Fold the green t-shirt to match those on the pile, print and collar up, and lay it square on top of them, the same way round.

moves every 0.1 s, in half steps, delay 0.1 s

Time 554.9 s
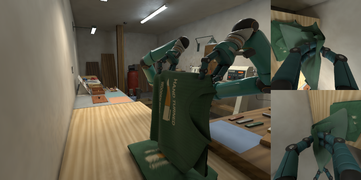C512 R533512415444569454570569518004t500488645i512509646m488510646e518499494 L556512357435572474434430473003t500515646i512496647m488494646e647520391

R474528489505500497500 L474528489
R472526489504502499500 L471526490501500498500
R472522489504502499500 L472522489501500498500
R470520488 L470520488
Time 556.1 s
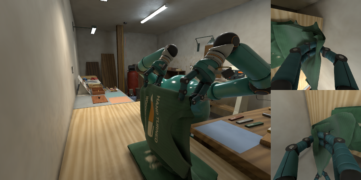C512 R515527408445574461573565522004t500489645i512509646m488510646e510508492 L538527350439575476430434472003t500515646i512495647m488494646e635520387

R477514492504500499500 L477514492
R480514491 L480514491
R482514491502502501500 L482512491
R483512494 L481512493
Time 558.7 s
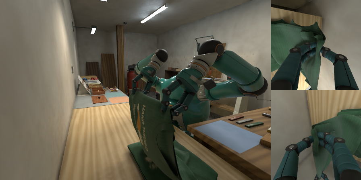C512 R500534402445576464573564524004t500489645i512509646m488510646e508513491 L524534345440577477429436472003t500515646i512495647m488494646e621522384

R476506490 L475506491
R476508490 L475508491
R477510492 L476510490e479494503
R477510492 L478510490e482494504
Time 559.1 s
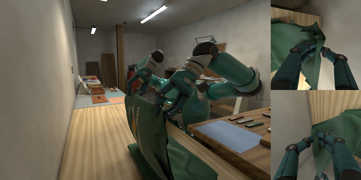C512 R495536400445576464573564524004t500489645i512509646m488510646e508514490 L518536343440577477429436472003t500515646i512495647m488494646e616522384

R479508493 L479506493e481500501
R481506493 L481506493
R483506494 L483506494
R487506495 L487506495
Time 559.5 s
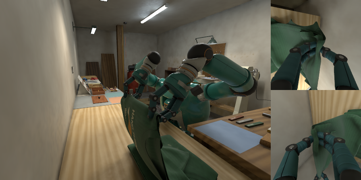C512 R491538399445576464573564524004t500489645i512509646m488510646e507516489 L514538341440577477429436472003t500515646i512495647m488494646e611521384

R492502498
R498500499
hold
hold
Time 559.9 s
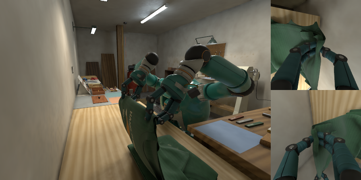C512 R489539398445576464573564524004t500489645i512509646m488510646e507517489 L512539340440577476429436472003t500515646i512495647m488494646e609522384

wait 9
R494500498 L495500497
R488502497 L489502495
R485504494501500498500 L485502494
R483502494 L483502494501500498500
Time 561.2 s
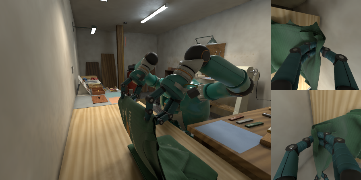C512 R488539397445576464573564524004t500489645i512509646m488510646e507517489 L511539339440577477429436472003t500515646i512495647m488494646e608522384

R481500493501500498500 L481502493
R481502493 L479504494501500498500
R485510494503500497500 L483510494501500496500
R489518495505500497500 L489516495502500494500
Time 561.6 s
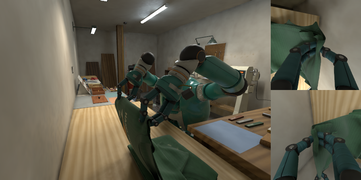C512 R484539396446577464574563524004t500489645i512509646m488510646e509517488 L507539338441578477428437471003t500515646i512495647m488494646e602522385

R495520497505500495500 L495520497502498494500
R501522498503500495500 L498522499502498494500
R504520501503500495500 L504522501503500495500
R505520503503500495500 L508520502503500495500
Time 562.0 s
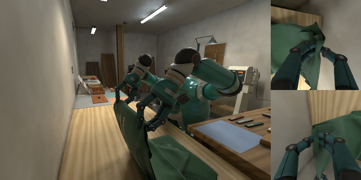C512 R483543395449580467576559527004t500489645i512509646m488510646e511519486 L505543337445580478425440470003t500515646i512495647m488494646e598523386

R509518504503500495500 L510518503502500494500
R510516503503502497500 L507516504502500494500
R508514502503500497500 L505514503
R506512502503500497500 L505512503503500497500
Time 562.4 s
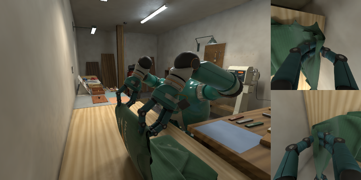C512 R484547396452582469578556528004t500489645i512509646m488510646e511521486 L507547338448583479423444469003t500515646i512495647m488494646e599524386

R501506502
hold
hold
hold
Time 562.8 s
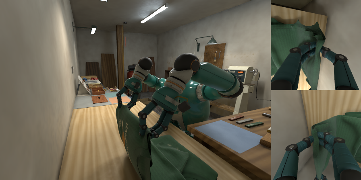C512 R485549396453583470579555528004t500489645i512509646m488510646e510521485 L508549338449584480422446469003t500515646i512495647m488494646e599524385

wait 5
R498494499499500502500 L499494498498500501500
R496486499497500503500 L497486497497500503500
R494478498497500505500 L494478498498500506500
R492476498497500505500 L494476498498500508500
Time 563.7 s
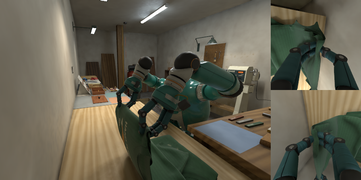C512 R484547396452582469578556528004t500489645i512509646m488510646e511521486 L507547338448583479423444469003t500515646i512495647m488494646e599524385

R493474496496500507500 L492474498496500507500
R493472496496500507500 L493472496496500507500
R492470498494500507500 L490470497497500510500
R490472497494500507500 L491472496497500510500
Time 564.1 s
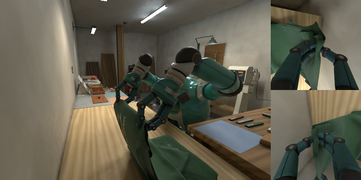C512 R482541395448579467575561526004t500489645i512509646m488510646e512519486 L506541337443579477426439471003t500515646i512495647m488494646e599522386

R490472497496500507500 L491474496496500507500
R491474496496500507500 L493476496496500507500
R493478496496500507500 L492478498
R494484498497500505500 L494482498499500504500
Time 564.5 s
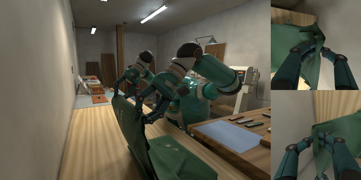C512 R480536394444575465572565524004t500489645i512509646m488510646e513516486 L504536336439575476430434472003t500515646i512495647m488494646e598521386

R498490499 L496490499499500504500
hold
R502506499 L502506501500500500500
R502514501501498498500 L502514501501500498500
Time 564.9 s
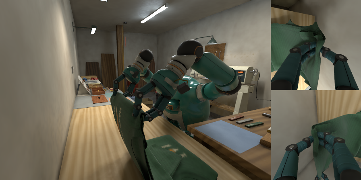C512 R480534394443573464571567523004t500489645i512509646m488510646e513516486 L503534336438574475431433472003t500515646i512495647m488494646e598521387

R499522502501500496500 L500520500501500496500
R499524502502500494500 L500524500502500494500
R504526501503500495500 L504528501502500494500
R506526502503500495500 L508528502502500494500
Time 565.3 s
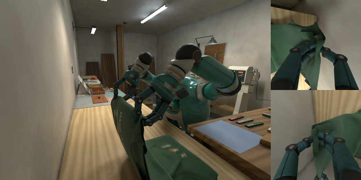C512 R480539394445576464573564524004t500489645i512509646m488510646e511517487 L503539336440576476429436472003t500515646i512495647m488494646e598522386

R510526503506500493500 L509526504504500493500
R509526504506500493500 L509524504504500491500
R511526505506500493500 L509524504504500493500
R509524504506500493500 L509522504502500492500
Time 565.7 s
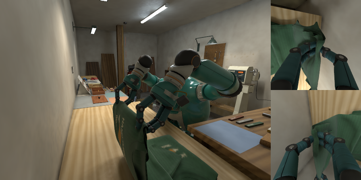C512 R482545395448579467576560526004t500489645i512509646m488510646e511519486 L505544337445580478425440470003t500515646i512495647m488494646e598523386

R510518503504500493500 L510520503502500492500
R506514502503500495500 L508516502
R504508501 L504510501502500499500
R502504501
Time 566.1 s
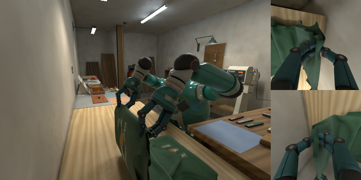C512 R484548396452582470578556528004t500489645i512509646m488510646e511521485 L507549338448583479423444470003t500515646i512495647m488494646e599524385

hold
hold
hold
hold
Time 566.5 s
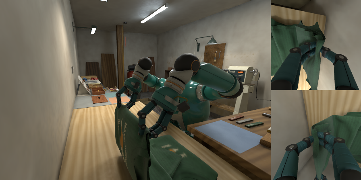C512 R484549396452582470578556528004t500489645i512509646m488510646e511521485 L507549338448583480423444469003t500515646i512495647m488494646e599525385

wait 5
R507500504 L507500504
R515500506 L515500506
R520500509 L521498507
R520500509 L522498510
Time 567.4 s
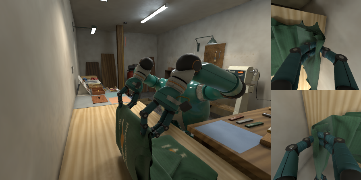C512 R486549397452582470578556528004t500489645i512509646m488510646e510521486 L509549339448583480423444469003t500515646i512495647m488494646e601525385

R522500510 L522500510
R524500510 L524502510
R527500509 L526500511
R529500510 L529500510
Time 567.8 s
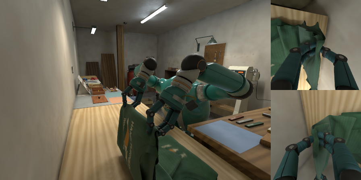C512 R491549399452582470578556528004t500489645i512509646m488510646e507521488 L514549341448583479423444469003t500515646i512495647m488494646e608525384

R528502511 L528502511
R528508511 L528508511
R526516511 L526514511
R524520510502502501500 L527520509
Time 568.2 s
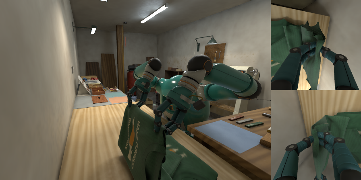C512 R497550401452582470578556528004t500489645i512509646m488510646e506520488 L520550343448583479423444469003t500515646i512495647m488494646e615525383

R525522509 L525522509
R529522510502500501500 L526524511
R528524511 L528524511
R526526511502500501500 L526524511
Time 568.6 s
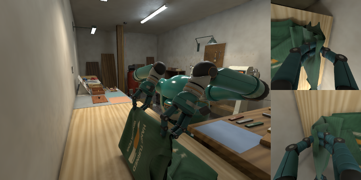C512 R503555403451582471578556528004t500489645i512509646m488510646e505522489 L526555345448583480423444469003t500515646i512495647m488494646e623526383

R526528511 L526528511
R529528510502500501500 L526528511
R527528509 L529528510500500500500
R526530511504502501500 L528528511
